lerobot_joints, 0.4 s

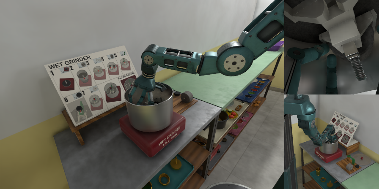R joints -74 31 70 -13 -82 -86, 197 539 161, -34 43 -84, -89 14 44, 61, tips 0 -13 152, 77 44 150, -12 7 152. Torso joints 810. Base. Camera -311 418 514, 86 15 -49, 10 -99 -12
{"j1.pos": -73.5, "j2.pos": 31.0, "j3.pos": 70.0, "j4.pos": -13.4, "j5.pos": -82.4, "j6.pos": -85.8, "grip.pos": 41, "thumb_x.pos": 0.0, "thumb_y.pos": -13.5, "thumb_z.pos": 151.9, "index_x.pos": 76.5, "index_y.pos": 44.2, "index_z.pos": 150.0, "middle_x.pos": -12.4, "middle_y.pos": 7.1, "middle_z.pos": 152.4, "t1.pos": 810.1, "forward.pos": 0.0, "left.pos": 0.0, "turn_left.pos": 0.0}

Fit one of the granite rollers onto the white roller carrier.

{"j1.pos": -73.5, "j2.pos": 31.0, "j3.pos": 69.7, "j4.pos": -13.4, "j5.pos": -82.3, "j6.pos": -85.8, "grip.pos": 47, "thumb_x.pos": 0.0, "thumb_y.pos": -24.4, "thumb_z.pos": 155.3, "index_x.pos": 78.0, "index_y.pos": 45.2, "index_z.pos": 149.7, "middle_x.pos": -13.9, "middle_y.pos": 7.8, "middle_z.pos": 153.0, "t1.pos": 810.0, "forward.pos": -0.2, "left.pos": 0.0, "turn_left.pos": 0.0}
